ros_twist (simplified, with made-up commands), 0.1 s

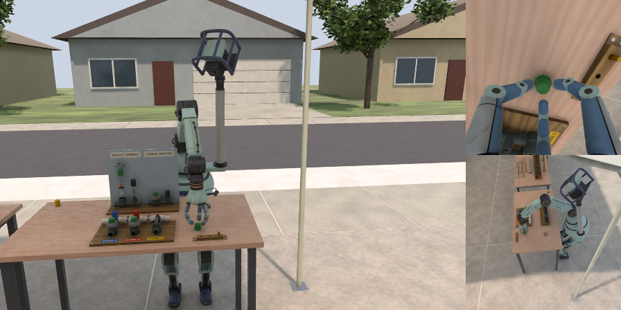R 546 68 43, 0 0 -100, 98 -20 0, 38, tips 0 -27 146, 24 14 147, -23 14 146. Base. Camera 2027 84 685, -97 9 -23, 10 100 -1

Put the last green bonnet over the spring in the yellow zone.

twist: {linear: {x: 0.003, y: -0.005, z: -0.050}, angular: {x: 0.00, y: 0.00, z: 0.00}}
gripper: {position: 0.039}
thumb: {thumb_x: 0.000, thumb_y: 0.000, thumb_z: 0.000}
index: {index_x: 0.000, index_y: 0.000, index_z: 0.000}
middle: {middle_x: 0.000, middle_y: 0.000, middle_z: 0.000}
cmd_vel: {linear: {x: 0.000, y: 0.000}, angular: {z: 0.00}}
